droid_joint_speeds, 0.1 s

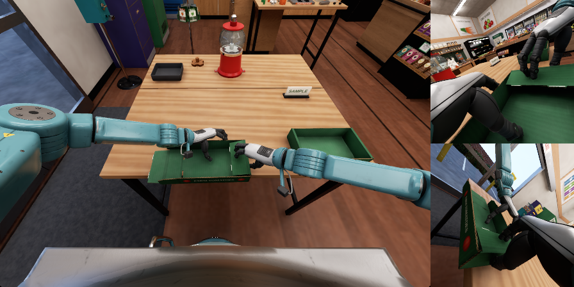R joints 50 56 -82 120 22 -27 34, 410 -111 916, 25 21 -95, 56 76 32, 48, tips 14 21 125, 21 81 127, 5 86 126. L joints 79 26 -117 84 46 1 60, 481 -11 889, -10 -46 -88, -72 65 -25, 91, tips 18 5 123, 21 -96 126, 4 -106 125. Torso joints 376. Base. Head 0 54. Camera 118 -1 1423, 59 0 -81, 0 -100 0

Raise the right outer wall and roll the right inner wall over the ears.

[-0.03, -0.05, 0.00, -0.03, -0.21, 0.04, -0.15, 0.76, 0.004, 0.060, -0.024, 0.000, -0.051, -0.014, 0.000, -0.091, -0.002, 0.00, 0.00, 0.00, 0.00, 0.00, 0.00, 0.00, 0.05, 0.000, 0.000, 0.000, 0.000, 0.000, 0.000, 0.000, 0.000, 0.000, 0.000, 0.000, 0.000, 0.00, 0.00, 0.00]
